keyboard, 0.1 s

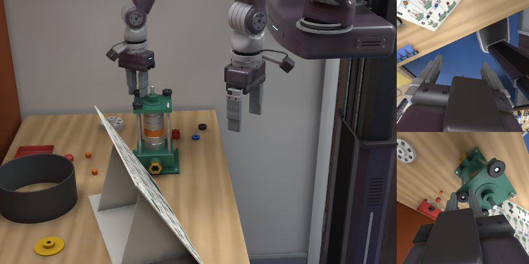R -180 637 1589, 0 100 0, 86 0 -51, 28. L 100 537 1182, 0 100 0, 50 0 86, 94. Base. Camera 855, 0 44 90, 100 1 0

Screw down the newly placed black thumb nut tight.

R> e10 x8
